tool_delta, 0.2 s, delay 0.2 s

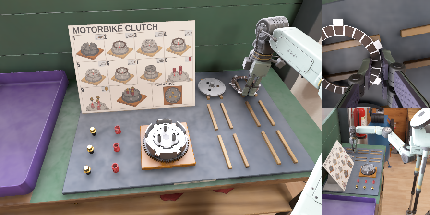R 338 547 626, 0 100 0, -10 0 -100, 13. Camera 590, 0 72 69, 100 0 0

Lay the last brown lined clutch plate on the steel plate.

R472531440498501444494
